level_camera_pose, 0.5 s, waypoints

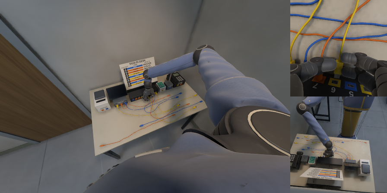R 47 910 672, 9 99 6, -87 11 -49, 7, tips 0 -15 158, 15 12 160, -15 16 161. Base. Camera 937, 0 79 61, 100 0 0
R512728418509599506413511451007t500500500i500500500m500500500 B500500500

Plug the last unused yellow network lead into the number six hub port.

R511728421508600505412509453000t500517489i500486493m500483491
